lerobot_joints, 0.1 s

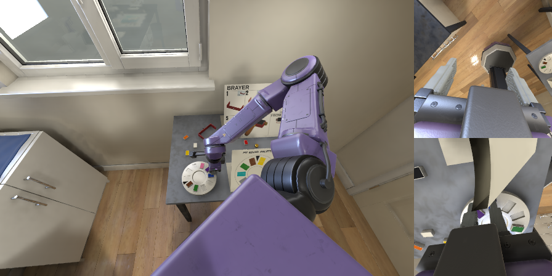R joints 119 62 19 132 52 57 1, 315 -279 52, 0 -1 -100, -81 58 0, 25. L joints 170 -4 -13 99 31 -85 10, 468 310 437, 0 0 -100, 0 -100 0, 94. Torso joints 788. Base. Head -42 54. Camera 104 -49 735, 44 -39 -81, -67 -74 0
{"right_j1.pos": 119.5, "right_j2.pos": 62.0, "right_j3.pos": 18.7, "right_j4.pos": 132.5, "right_j5.pos": 51.9, "right_j6.pos": 57.3, "right_j7.pos": 0.8, "right_grip.pos": 27, "left_j1.pos": 169.6, "left_j2.pos": -4.0, "left_j3.pos": -13.1, "left_j4.pos": 99.3, "left_j5.pos": 31.1, "left_j6.pos": -84.9, "left_j7.pos": 10.3, "left_grip.pos": 100, "t1.pos": 788.4, "forward.pos": 0.0, "left.pos": 0.0, "turn_left.pos": 0.0, "pan.pos": -41.9, "tilt.pos": 54.0}

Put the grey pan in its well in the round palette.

{"right_j1.pos": 127.6, "right_j2.pos": 62.8, "right_j3.pos": 15.2, "right_j4.pos": 127.1, "right_j5.pos": 61.6, "right_j6.pos": 60.0, "right_j7.pos": -19.0, "right_grip.pos": 27, "left_j1.pos": 169.7, "left_j2.pos": -4.0, "left_j3.pos": -13.1, "left_j4.pos": 99.2, "left_j5.pos": 31.1, "left_j6.pos": -85.1, "left_j7.pos": 10.4, "left_grip.pos": 100, "t1.pos": 787.4, "forward.pos": 0.0, "left.pos": 0.0, "turn_left.pos": 0.0, "pan.pos": -41.8, "tilt.pos": 54.0}
